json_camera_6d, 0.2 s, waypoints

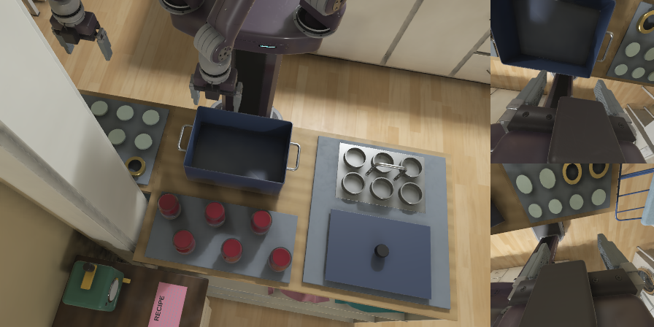R -412 -297 1017, -4 39 92, -98 -18 3, 94. L -73 -159 994, -4 39 92, -98 -18 3, 94. Base. Camera 1080, 4 -39 -92
{"right": {"position": [-0.412, -0.297, 1.017], "rotation": [-0.175, 0.905, -0.388, -0.984, -0.177, 0.031], "gripper": 0.094}, "left": {"position": [-0.073, -0.159, 0.994], "rotation": [-0.175, 0.904, -0.389, -0.984, -0.178, 0.031], "gripper": 0.094}, "base": [0.000, 0.000, 0.000]}

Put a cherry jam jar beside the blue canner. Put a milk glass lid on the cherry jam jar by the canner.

{"right": {"position": [-0.412, -0.290, 1.034], "rotation": [-0.175, 0.904, -0.390, -0.984, -0.178, 0.030], "gripper": 0.094}, "left": {"position": [-0.073, -0.152, 1.011], "rotation": [-0.175, 0.904, -0.390, -0.984, -0.178, 0.030], "gripper": 0.094}, "base": [0.000, 0.000, 0.000]}
